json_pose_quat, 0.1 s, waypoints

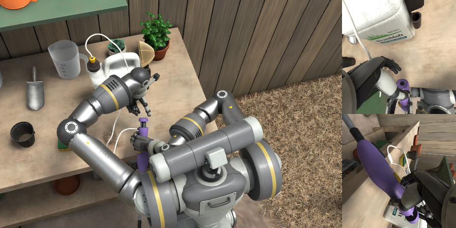R 444 143 94, 73 -19 -66, 21 98 -5, 25, tips 14 17 104, 18 54 105, 5 56 105, -9 56 102, -22 51 91. L 527 117 154, -57 -25 -78, -60 -52 60, 54, tips 12 -6 104, 20 -73 105, 6 -73 105, -8 -34 56, -18 -33 50. Camera -242 321 1556, 46 -19 -87, -29 -96 6
{"right": {"position": [0.444, 0.143, 0.094], "rotation": [0.408, 0.087, 0.906, -0.067], "gripper": 0.025, "thumb": [0.014, 0.017, 0.104], "index": [0.018, 0.054, 0.105], "middle": [0.005, 0.056, 0.105], "ring": [-0.009, 0.056, 0.102], "little": [-0.022, 0.051, 0.091]}, "left": {"position": [0.527, 0.117, 0.154], "rotation": [0.252, 0.846, -0.419, -0.213], "gripper": 0.054, "thumb": [0.012, -0.006, 0.104], "index": [0.020, -0.073, 0.105], "middle": [0.006, -0.073, 0.105], "ring": [-0.008, -0.034, 0.056], "little": [-0.018, -0.033, 0.050]}}

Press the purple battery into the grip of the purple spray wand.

{"right": {"position": [0.445, 0.142, 0.095], "rotation": [0.406, 0.087, 0.907, -0.066], "gripper": 0.010, "thumb": [0.016, 0.065, 0.077], "index": [0.016, 0.027, 0.092], "middle": [0.004, 0.040, 0.099], "ring": [-0.010, 0.050, 0.100], "little": [-0.022, 0.047, 0.090]}, "left": {"position": [0.535, 0.115, 0.162], "rotation": [0.189, 0.743, -0.585, -0.264], "index": [0.020, -0.074, 0.105]}}
